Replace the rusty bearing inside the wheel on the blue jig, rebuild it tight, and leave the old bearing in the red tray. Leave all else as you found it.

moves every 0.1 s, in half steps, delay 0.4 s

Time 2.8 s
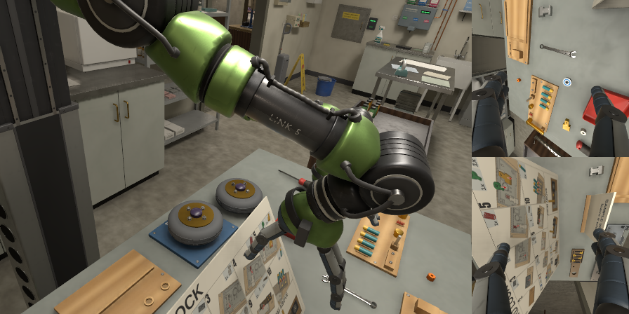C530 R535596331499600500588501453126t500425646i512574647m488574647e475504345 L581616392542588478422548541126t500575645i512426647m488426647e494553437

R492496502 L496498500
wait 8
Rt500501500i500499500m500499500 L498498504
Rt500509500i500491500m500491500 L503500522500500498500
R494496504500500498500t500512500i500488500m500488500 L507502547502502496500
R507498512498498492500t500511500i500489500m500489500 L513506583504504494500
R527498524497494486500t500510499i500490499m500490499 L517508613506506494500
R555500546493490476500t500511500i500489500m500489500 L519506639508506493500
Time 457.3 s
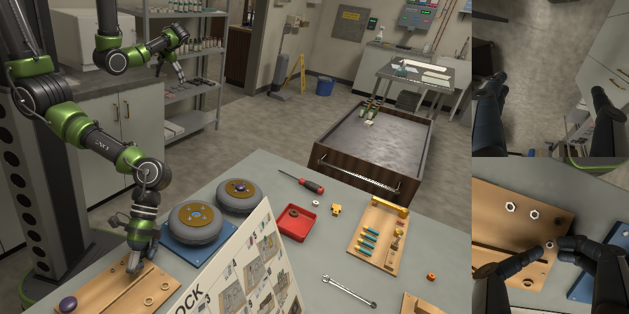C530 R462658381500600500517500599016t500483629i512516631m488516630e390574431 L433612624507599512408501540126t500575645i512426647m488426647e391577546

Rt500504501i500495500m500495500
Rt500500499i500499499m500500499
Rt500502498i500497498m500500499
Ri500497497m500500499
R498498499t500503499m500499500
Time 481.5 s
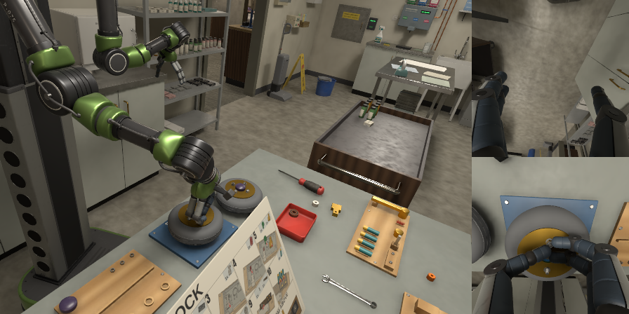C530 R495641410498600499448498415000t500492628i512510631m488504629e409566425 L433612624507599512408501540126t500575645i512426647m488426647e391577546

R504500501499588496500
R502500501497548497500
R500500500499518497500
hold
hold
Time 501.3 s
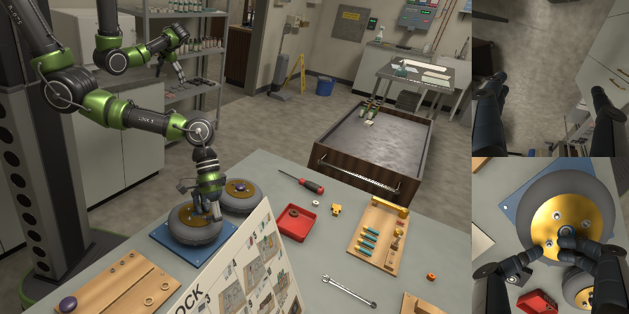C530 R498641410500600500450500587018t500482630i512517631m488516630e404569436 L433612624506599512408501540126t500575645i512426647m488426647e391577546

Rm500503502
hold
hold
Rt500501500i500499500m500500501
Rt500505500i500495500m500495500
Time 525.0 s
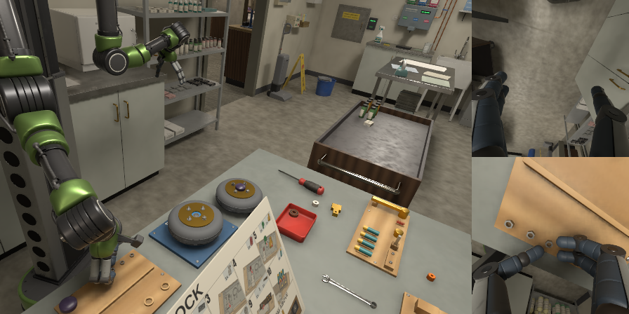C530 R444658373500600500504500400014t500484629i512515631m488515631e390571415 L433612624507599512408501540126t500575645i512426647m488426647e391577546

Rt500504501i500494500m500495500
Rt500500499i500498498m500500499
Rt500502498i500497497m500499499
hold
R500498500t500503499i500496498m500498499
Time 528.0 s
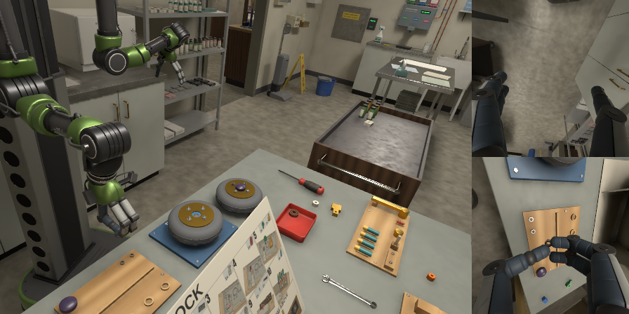C530 R452634382535590476582457462000t500491629i512509631m488505629e374577436 L433612624507599512408501540126t500575645i512426647m488426647e391577547

R564498563494370546500
R565498561495368541500
R563498560498368533500
R562498562498368525500
R560498561499368516500
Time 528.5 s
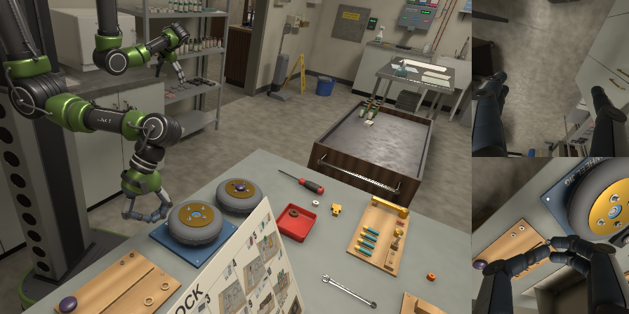C530 R466634395520598491585487552000t500491629i512509631m488505629e386575435 L433612624507599512408501540126t500575645i512426647m488426647e391577546

R559500563501366511500
R560500561500366506500
R560500561501366503500
R550500552500368500500
R541498543501372498500
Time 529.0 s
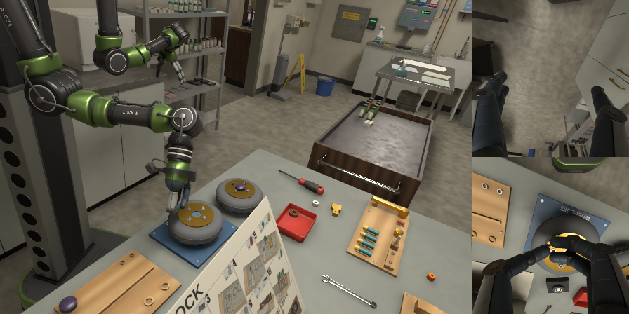C530 R480634409502600499505500600000t500491629i512509631m488505629e394573437 L433612624507599512408501540126t500575645i512426647m488426647e391577546

R529498528501390496500
R519496519501414496500
R510498509503448497500
hold
R500500500503492499500
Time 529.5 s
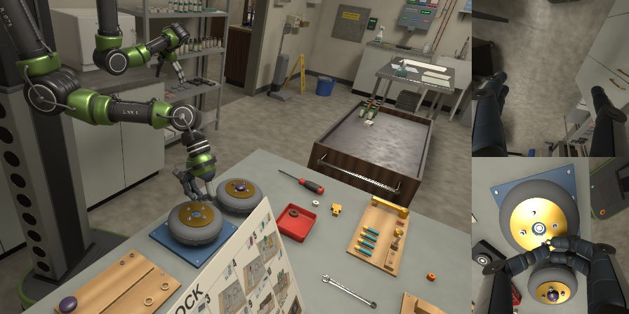C530 R491634420498600499420499560000t500491629i512509631m488505629e392574439 L433612624507599512408501540126t500575645i512426647m488426647e391577546

hold
hold
hold
hold
R496498499
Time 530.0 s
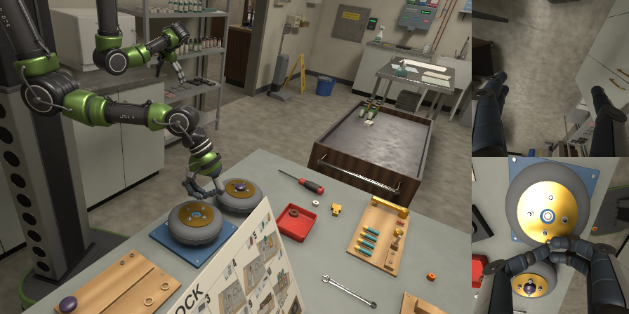C530 R494634422500600500405500532000t500491629i512509631m488505629e391574438 L433612624507599512408501540126t500575645i512426647m488426647e391577546

hold
R494498498
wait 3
R501508496
R506516494
R507520492
R507518492
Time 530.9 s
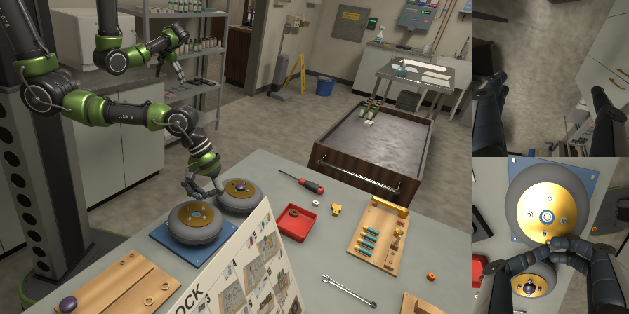C530 R493634422500600500405500532000t500491629i512509631m488505629e391574438 L433612624507599512408501540126t500575645i512426647m488426647e391577546

R502516494
R501512496
R498508499
R498506499
R498504499
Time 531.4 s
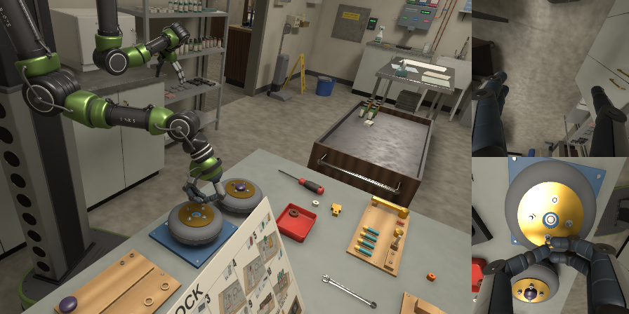C530 R495638421500600500405500532000t500491629i512509631m488505629e392574438 L433612624507599512408501540126t500575645i512426647m488426647e391577546

hold
R498502499
R497500501
R496500501
R496500499
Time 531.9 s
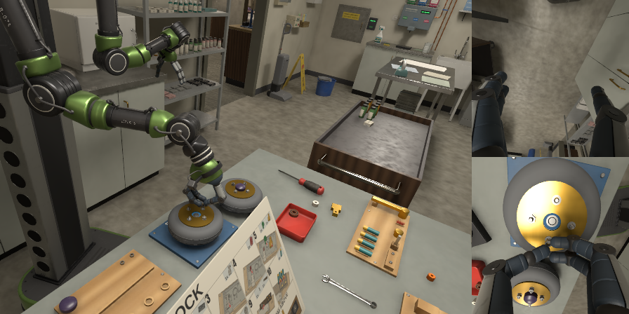C530 R495639421500600500405500532000t500491629i512509631m488505629e393574438 L433612624507599512408501540126t500575645i512426647m488426647e391577546

R496502499
R498504499
hold
R498502499
hold
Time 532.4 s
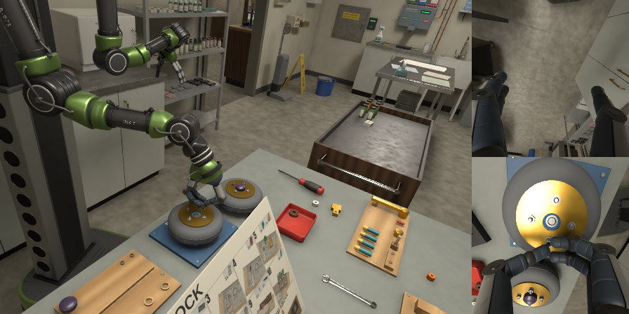C530 R495640421500600500405500532000t500491629i512509631m488505629e393574438 L433612624507599512408501540126t500575645i512426647m488426647e391577546

hold
R499502497500540500500t500505497i500494496m500498499
R499502496500580500500i500493496
R502502494500614500500m500498499
R504502495500630500500
R504502493498640499500
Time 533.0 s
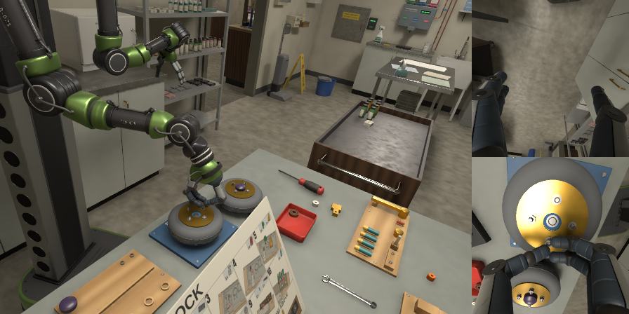C530 R495640421500600500405500532000t500491629i512509631m488505629e393574438 L433612624507599512408501540126t500575645i512426647m488426647e391577546

R502502492498646499500
R501502492497648501500
R499502491500646500500
R495502490500646500500
R493502489500646500500
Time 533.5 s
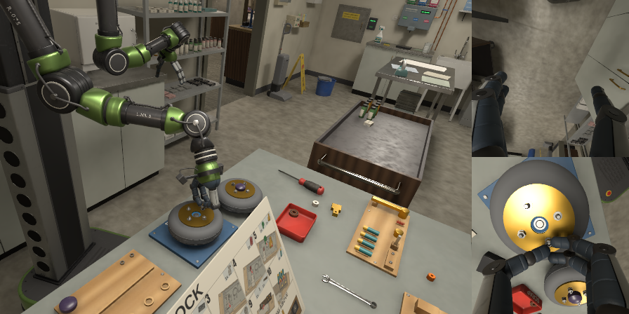C530 R496640420500600501453499588000t500491629i512509631m488503628e402570439 L433612624507599512408501540126t500575645i512426647m488426647e391577546

R490502491500646500500
R490502493502646501500
R487502494502646501500
R487500496504646499500
R486500498504646499500
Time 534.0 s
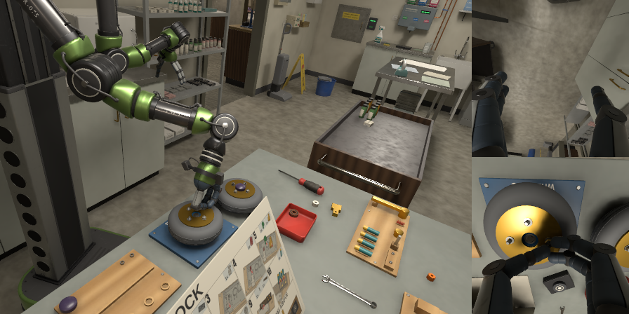C530 R496640419502600501555498583000t500491628i512509631m488503628e422559438 L433612624507599512408501540126t500575645i512426647m488426647e391577546

R488500498506646502500
R487502500506646502500
R489502503506646502500
R490500505506646502500
R492500506506646502500
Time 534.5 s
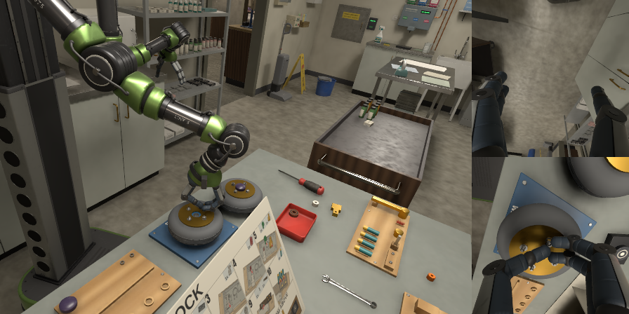C530 R495640418504600499600496492000t500491628i512509631m488503628e432550430 L433612624507599512408501540126t500575645i512426647m488426647e391577546

R492500506504646501500
R493500508504646501500
R495500509504646501500
R498500508504646499500t500504498i500492495
R499500508503646499500
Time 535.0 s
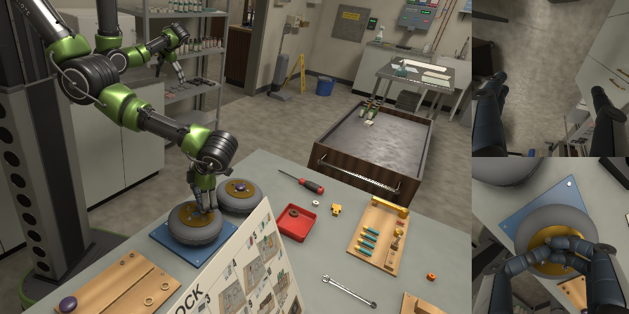C530 R494640418502600499541498409000t500491628i512509631m488503628e420559426 L433612624507599512408501540126t500575645i512426647m488426647e391577546

R502500507501646498500
R502500507501642498500
R503500505501634498500
R503500503499614496500
R504500501499574496500
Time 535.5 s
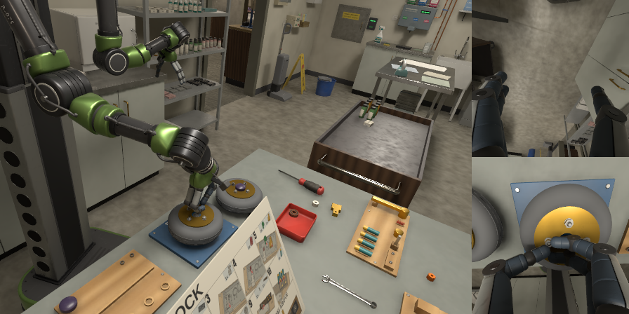C530 R493640419499600500440499420000t500491629i512509631m488503628e401570431 L433612624507599512408501540126t500575645i512426647m488426647e391577546

hold
hold
hold
R498500499500502500500
hold
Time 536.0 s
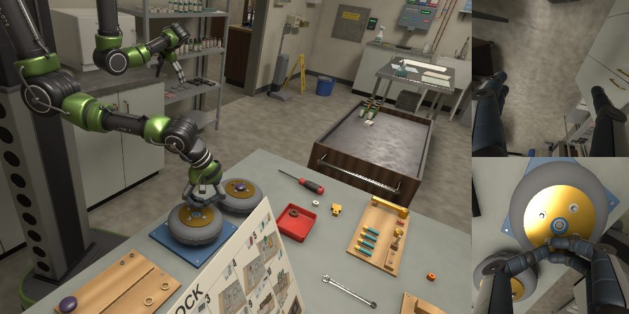C530 R494640421500600500400500497000t500491629i512509631m488503628e392574436 L433612624507599512408501540126t500575645i512426647m488426647e391577546

hold
R498500499500496500500i500493496
R496498499500486500500t500502499i500497498
R494498498500454500500t500499500i500501500
R492496498500420500500t500498500i500502500m500502500
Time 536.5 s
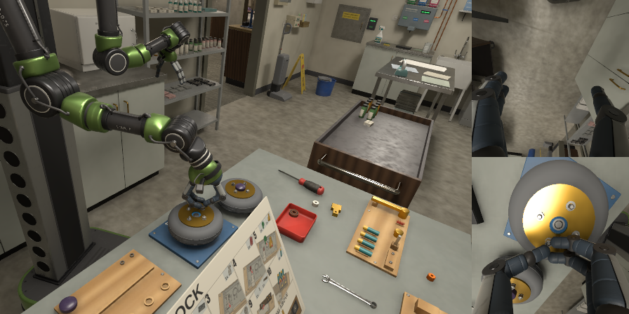C530 R494640420500600500400500502000t500491629i512509631m488503628e392574437 L433612624507599512408501540126t500575645i512426647m488426647e391577546

R493496496500390500500t500496500i500503500m500504500
R494494494500370500500t500495500i500505500m500505500
R496494492501358498500t500492500i500507500m500511501
R499494491503354499500t500495501m500510502
R500496494503352499500m500508502
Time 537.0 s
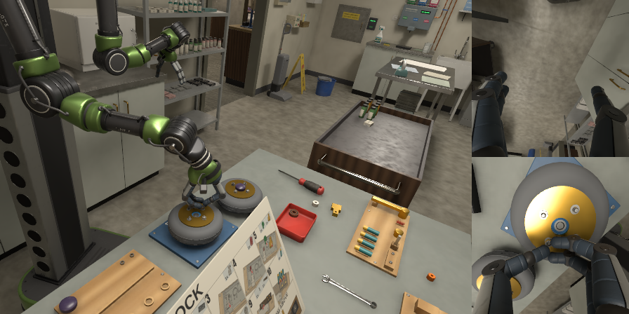C530 R494640420500600500402499480000t500490629i512509631m488503628e393574436 L433612624507599512408501540126t500575645i512426647m488426647e391577546

R501496492502352501500
R500498494500352500500t500499500m500502501
R500496494500352500500
R501498496500352500500
R503496497499352502500
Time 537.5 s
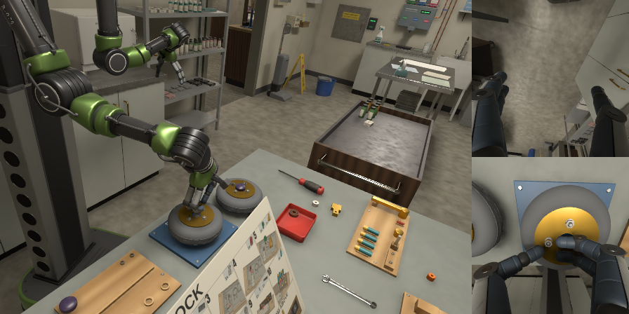C530 R493640419500600499465499406016t500483629i512517631m488515630e406568429 L433612624507599512408501540126t500575645i512426647m488426647e391577546

R503496497499352502500
R504496499497352501500
R504496501497352501500
R503496503497352501500
R503496503499352502500
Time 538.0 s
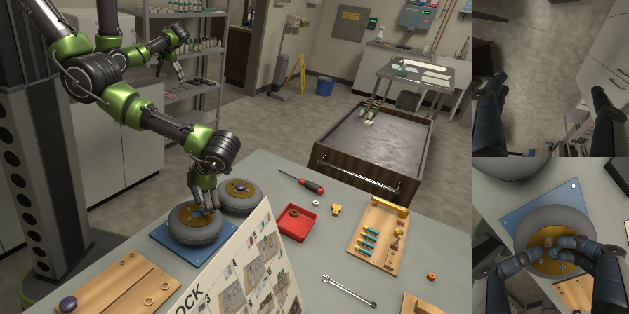C530 R494640417501600500567499426018t500482629i512517631m488516631e426555426 L433612623507599512408501540126t500575645i512426647m488426647e391577546

R503498505499354502500
R501500504497354501500
R500500506497352501500
R498500506498352499500
R496500505498352499500
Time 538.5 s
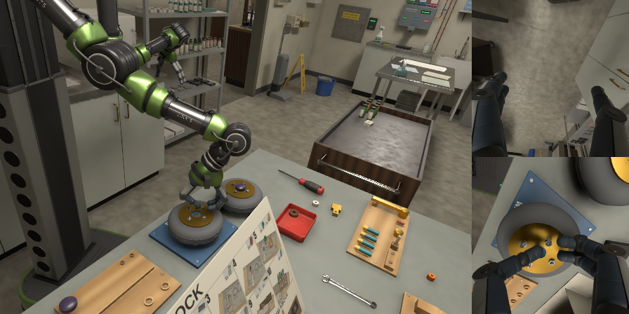C530 R495640418501600500597499525018t500482629i512517631m488516631e432550432 L433612624507599512408501540126t500575645i512426647m488426647e390577546

R494502506498352499500
R494504506498352499500
R494504504499378497500
R496502501499426497500
hold
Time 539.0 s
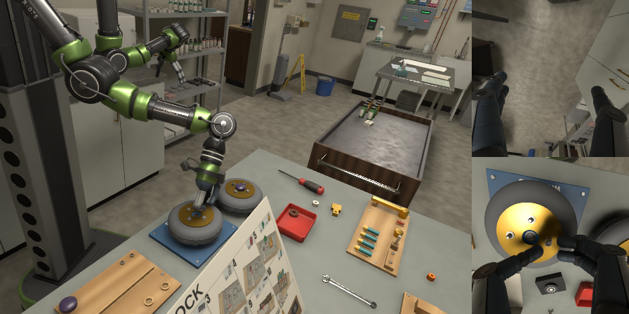C530 R496640419500600501523499597018t500482629i512517631m488516631e416563439 L433612624507599512408501540126t500575645i512426647m488426647e391577546

hold
hold
hold
Rt500504500i500495499m500496500
Rt500505500i500494499m500495500
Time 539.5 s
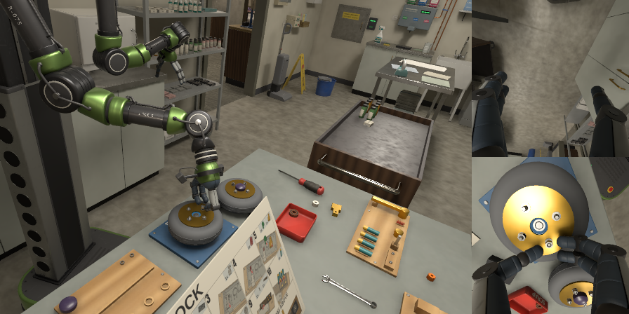C530 R496641420500600499449500586018t500482629i512517631m488516631e402571440 L433612624507599512408501540126t500575645i512426647m488426647e391577546

Rt500505500m500495500
Rt500505500i500495500m500495500
Rt500505500i500495500m500495500
Rt500505500m500495500
Rt500500499i500495500m500495500
